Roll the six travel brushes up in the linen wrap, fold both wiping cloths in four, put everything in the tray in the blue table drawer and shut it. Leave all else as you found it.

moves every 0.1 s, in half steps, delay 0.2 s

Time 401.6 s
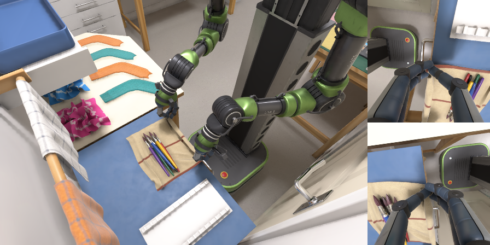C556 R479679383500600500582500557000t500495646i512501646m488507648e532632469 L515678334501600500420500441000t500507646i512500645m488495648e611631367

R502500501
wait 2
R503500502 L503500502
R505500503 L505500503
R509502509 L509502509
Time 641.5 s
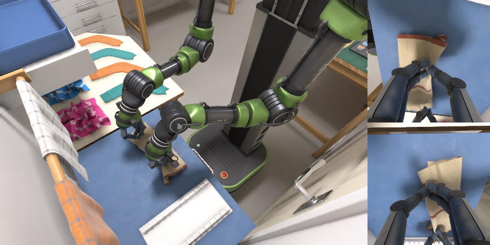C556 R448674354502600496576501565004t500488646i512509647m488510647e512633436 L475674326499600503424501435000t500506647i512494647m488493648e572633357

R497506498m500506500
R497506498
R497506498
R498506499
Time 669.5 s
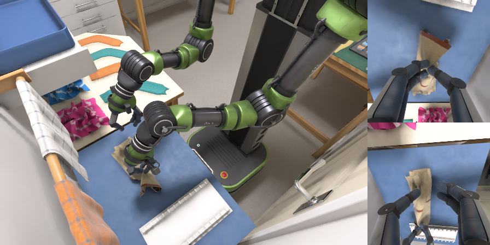C556 R444657356493599491578511562031t500475645i512524646m488523647e512633436 L460663316490599497423491437000t500506647i512494647m488494648e561630352

L495502497
hold
hold
hold
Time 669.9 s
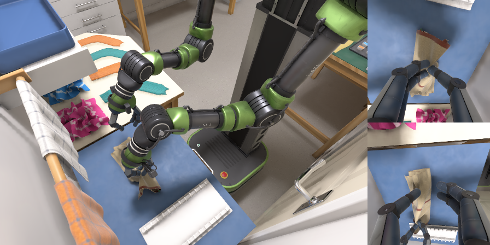C556 R444657356493599491578511562031t500475645i512524646m488523647e512633436 L459664314490599497423490437000t500506647i512494647m488494648e559630352

hold
hold
hold
L503502502
L505504503
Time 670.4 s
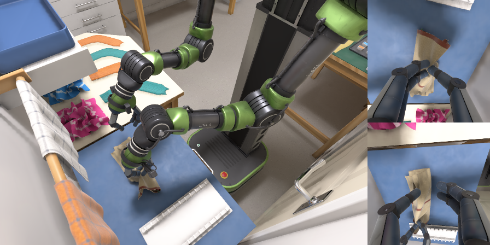C556 R444657356493599491578511562031t500475645i512524646m488523647e512633436 L459665314490599497423490437000t500506647i512494647m488494648e559630352

L508510506
L511514508
L513520509
L513520509
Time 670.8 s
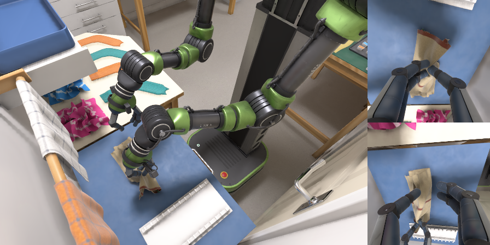C556 R444657356493599491578511562031t500475645i512524646m488523647e512633436 L459666315490599497423490437000t500506647i512494647m488494648e560630352

L515522510
L515520510
L516518512
L518516513
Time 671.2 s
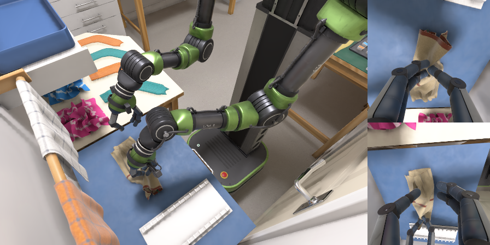C556 R444657356493599491578511562031t500475645i512524646m488523647e512633436 L462670316490599497423490437000t500506647i512494647m488494648e562631353

L520516514
L520516514
L521514512
L521514512
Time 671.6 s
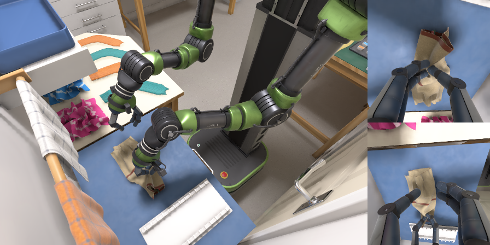C556 R444657356493599491578511562031t500475645i512524646m488523647e512633436 L465673319490599497423490437000t500506647i512494647m488494648e566632354

L518514513
L518514513
L515510510
L510506507
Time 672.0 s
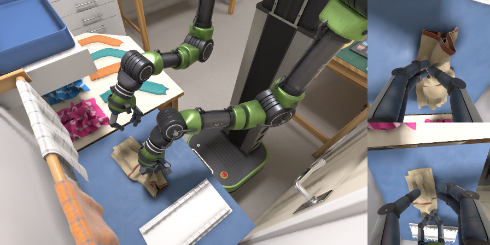C556 R444657356493599491578511562031t500475645i512524646m488523647e512633436 L468676321490599497423490437000t500506647i512494647m488494648e571633356

L507504505
hold
hold
hold
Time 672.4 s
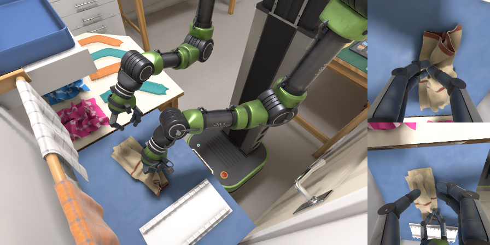C556 R444657356493599491578511562031t500475645i512524646m488523647e512633436 L469677322490599497423490437000t500506647i512494647m488494648e572633356

hold
Lt500490494i500507496m500507496
Lt500504497i500495498m500495498
Lt500517499i500484499m500484499
Lt500520500i500481500m500482500
hold
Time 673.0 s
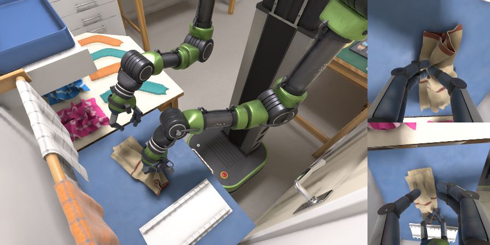C556 R444657356493599491578511562031t500475645i512524646m488523647e512633436 L469677322490599497423490437000t500507646i512493646m488493647e572633356

hold
Lt500502500i500498500
hold
hold
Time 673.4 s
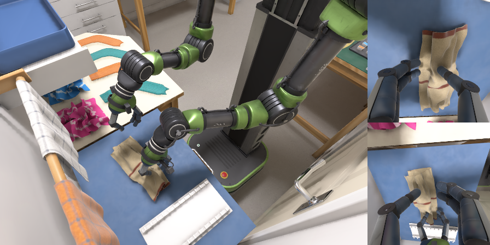C556 R444657356493599491578511562031t500475645i512524646m488523647e512633436 L469677322490599497423490437034t500526646i512475646m488476647e572633356

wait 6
R500500500 L500492500
R497502498 L500484500
R492504494 L498472499
R487506491 L497462498
R484510488 L495456494
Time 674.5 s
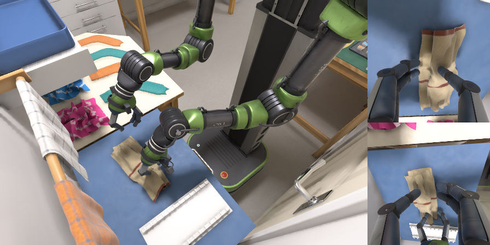C556 R444657356493599491578511562031t500475645i512524646m488523647e511632436 L469676322490599497423490437035t500526646i512475646m488475647e571633356

R482510487 L495454489
R482510487 L493460478
R482508487 L494468467
R484508488 L493476458
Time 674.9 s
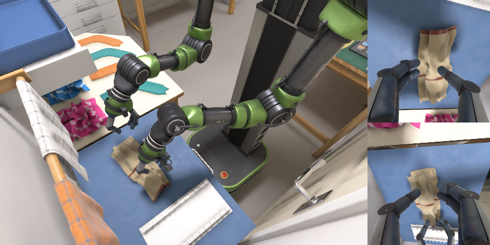C556 R441659354494599491578511562031t500475645i512524646m488523647e510632434 L468669321490599497423490437035t500526646i512475646m488475647e570632356

R484506488 L492478455
R485506490 L493482458
R487506491 L493484461
R490506493 L496488468
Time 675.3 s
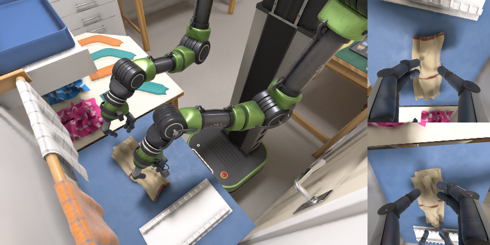C556 R437660351494599491578511562031t500475645i512524646m488523647e507631431 L467664313490599497423490437035t500526646i512475646m488475647e565631353

R493502495 L496490478
L499494487
hold
hold
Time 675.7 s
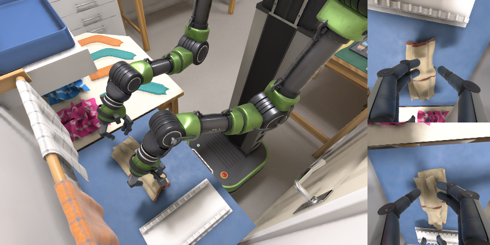C556 R436661350494599491578511562031t500475645i512524646m488523647e506631430 L466662308490599497423491437035t500526646i512475646m488475647e563631351

hold
R497504498501500498500t500504500i500496500m500496500 L503502500501500498500t500495500i500504500m500505500
R493508493503500495500i500495500m500495500 L502508497503500495500i500505500m500506500
R488516486507498490500t500504500m500495500 L501516491505500489500t500494500m500506500
R485522480511496488500t500501500i500499500m500498500 L499524487509500484500t500496500i500505500
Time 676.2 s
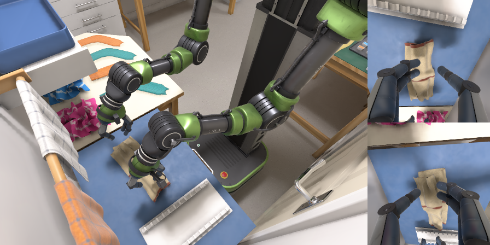C556 R435662349494599491578510562028t500477645i512522647m488522647e505630429 L466662307491600498423491437031t500524646i512476646m488477647e562630350

R480526476512496486500t500505499i500496499m500496499 L502528484511500481500t500496499i500502500m500503499
R480530473513496485500t500501500i500499500m500498500 L501530481512498479500t500499500i500502500m500501500
R480532473514496483500t500505499i500496499m500495499 L503532482512498479500
R480530473514496483500t500499501i500500501m500501501 L503532482512498479500
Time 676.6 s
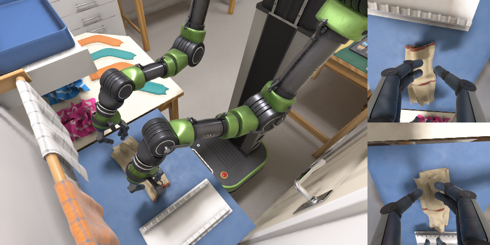C556 R432666346502600498577500564020t500481645i512518646m488517646e498627422 L466667304501600503422503437021t500519645i512481646m488482647e556628347

R479528475513496485500 L503530482509500480500
R480526476512496486500 L502528484509500480500
R486520482510498490500m500501500 L501522488509500484500
R491514489506498492500 L501516491507500490500
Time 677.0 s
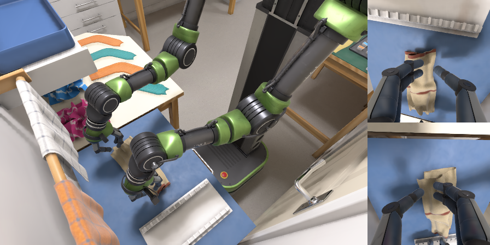C556 R428672341512599508575486565019t500481645i512518647m488517647e490620413 L466673301514598511424517437021t500519646i512482646m488482647e549624342

R496506495 L502506497503500495500
hold
R502498501500500500500
L502498501
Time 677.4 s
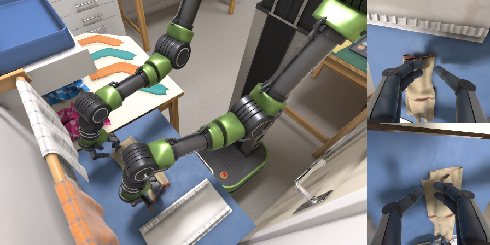C556 R427675339517598512573480565020t500481646i512518647m488517647e487617409 L466676299520597515425525438021t500519646i512482646m488482647e546623341

hold
hold
L502502501501500498500
L502508501502500497500
L502514501503500495500
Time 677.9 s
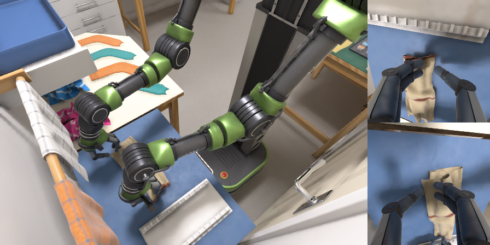C556 R427675338517598512573479565020t500481646i512518647m488517647e487617409 L466676299520597515426525438021t500519646i512482646m488482647e546623340

L503518500505500493500
L501522498506500492500
L501522498506500492500
L500518500506500492500
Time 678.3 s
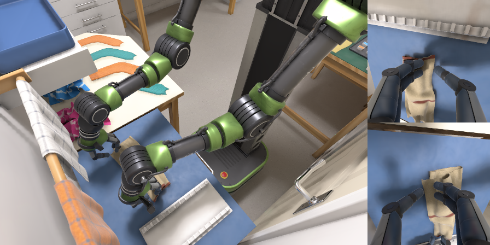C556 R427675338517598512573480565020t500481646i512518647m488517647e487617409 L467679299523596517426529439021t500519646i512482646m488482647e544621339

L502512501
L502506501
L503504502
hold
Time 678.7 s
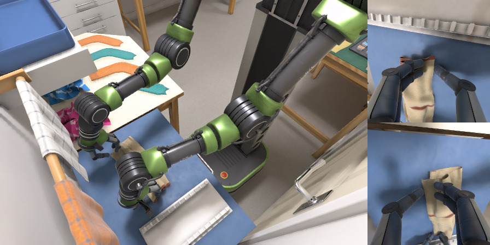C556 R427675338517598512573480565020t500481646i512518647m488518647e487617409 L466682299528594520428534440020t500518645i512482646m488482647e541619337

hold
L505504503t500502501
L507504505
L510504507
L513504509t500503501
L515504510
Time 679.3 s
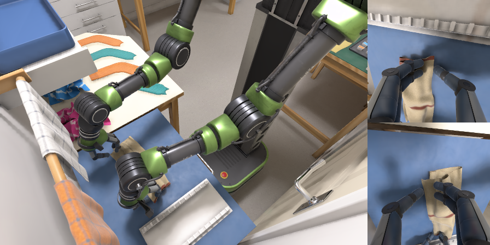C556 R427675339517598512573480565020t500481646i512518647m488517647e487617409 L466682299527594520428534440019t500518645i512482646m488482647e541619337

L515504510
L515504510t500503501
L515504510
L513504509
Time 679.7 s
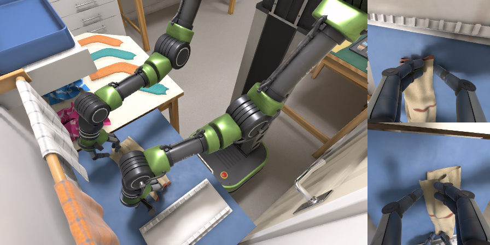C556 R427675339517598512573480565020t500481646i512518647m488517647e487617409 L468682300527594520428533440020t500519645i512482646m488482647e543621338

L510504507
hold
hold
hold
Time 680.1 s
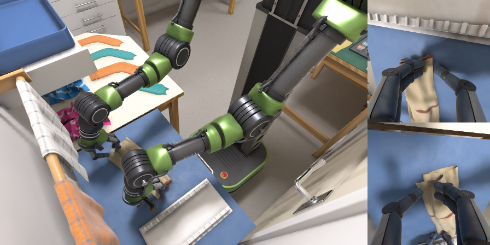C556 R427675339517598512573480565020t500481646i512518647m488517647e487617409 L469682301527594520428533440021t500519645i512482646m488482647e545622339

L507506505t500496500i500505500m500506499
hold
L508506506t500496500i500505500m500506500
L507504505t500497501i500505500m500505500
L507504505t500497501i500505500m500504500
Lt500497501i500505500m500505500
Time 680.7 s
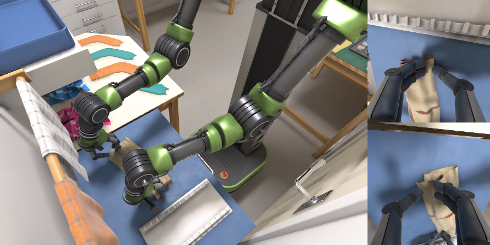C556 R427675338517598512573480565020t500481646i512518647m488517647e487617409 L470682301527594520428534440011t500514645i512486646m488487646e545622340

L505504503t500496500i500505500m500505500
L507504505t500496500i500505500m500505500
L507504505t500496500i500505500m500505500
L505504503t500497501i500505500m500505500
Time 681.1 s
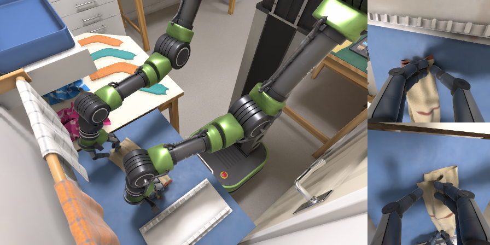C556 R427675339517598512573480565020t500481646i512518647m488517647e487617409 L470682302527594520428534440001t500509645i512491647m488492647e545622340

Lt500496501i500506500m500506500
Lt500499500i500502499m500503499
Lt500495498i500506497m500507497
L505506503t500490495i500510495m500511495
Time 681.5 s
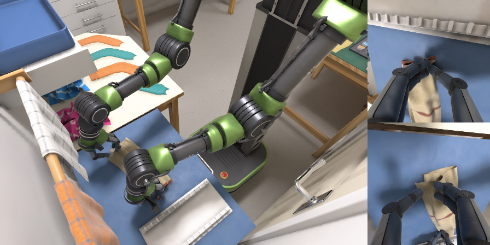C556 R427675339517598512573480565020t500481646i512518647m488517647e487617409 L470682302527594520428534440000t500506646i512495648m488494648e546622340

Lt500487494i500512495m500513494
hold
Lt500489495
hold
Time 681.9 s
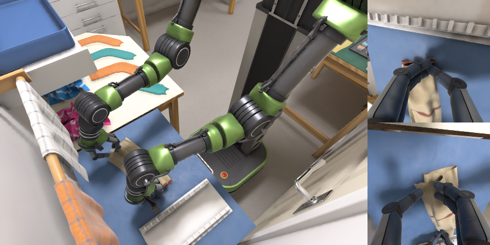C556 R427675339517598512573480565020t500481646i512518647m488517647e487617409 L471683302527594520428534440000t500505645i512498646m488495648e546622340

L503500502
L503498502
L502492501497500500500
L500484500497500505500
L500478500495500507500
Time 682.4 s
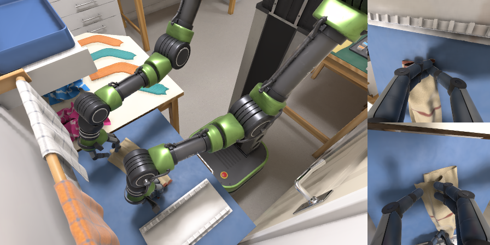C556 R426675338517598512573480565020t500481646i512518647m488518647e487617409 L471682302528594520428534440000t500505645i512498646m488495648e546622340

L500476497495500507500
L498474496495500507500m500509496
L497476493495500507500
L496478492495500507500
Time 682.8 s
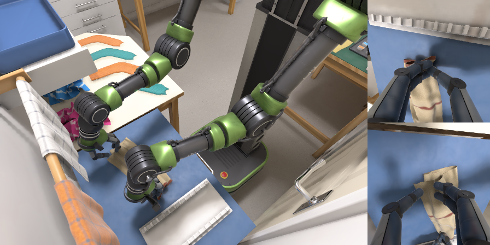C556 R427675339517598512573480565020t500481646i512518647m488517647e487617409 L470679302524595518427530439000t500504645i512498646m488498647e547623341

L494478491495500507500
L493478490494500508500
L492480487494500508500t500501500i500498500m500498500
L494482488495500507500
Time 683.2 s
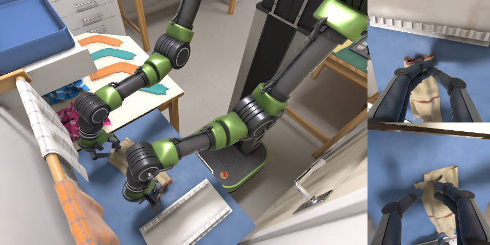C556 R427675338517598512573479565020t500481646i512518647m488517647e487617409 L469675300520597515426525438000t500504645i512498646m488498647e548624341

L494482488495500507500
L494484491495500507500t500499499i500501499m500501499
L495488494t500498499
Lm500502499
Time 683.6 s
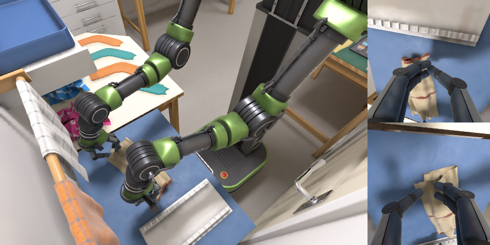C556 R427675338517598512573480565020t500481646i512518647m488517647e487617409 L468672297516598512425520437000t500505645i512496647m488496647e549624341

L500494500t500497499i500502499m500502499
hold
L502498501
hold
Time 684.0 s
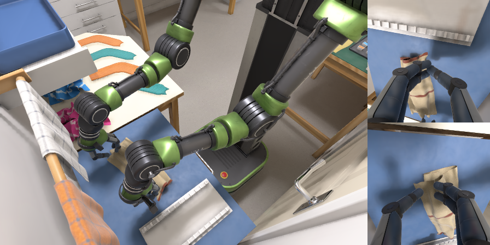C556 R427675338517598512573480565020t500481646i512518647m488517647e487617409 L467671297515598511424518437000t500504645i512496646m488496647e549624341

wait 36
R505496503499500502500t500505500i500495500m500495500 L504498508499500502500
R510492507498500503500i500494500m500494500 L507496515498498503500
R518488513497500505500t500506500i500494500 L513494524497498505500
R522484518495500507500t500506500i500494500m500494500 L517492532497498505500
R527480521495500507500t500506500i500494500m500494500 L519492538494498505500
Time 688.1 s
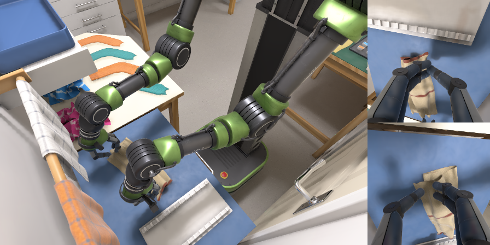C556 R427675339516598511573480565014t500484646i512515647m488514647e488618410 L467671297514598510424517437000t500504645i512496646m488496647e550625342

R529478521495500507500t500506500i500494500m500494500 L520492541494498505500
R531480522495500507500t500506500i500494500m500494500 L520492541495498507500
R531482522494500508500t500504498i500496498m500496498 L520494541495496507500
R531488522494500508500t500508496i500493497m500493497 L519498543495496507500
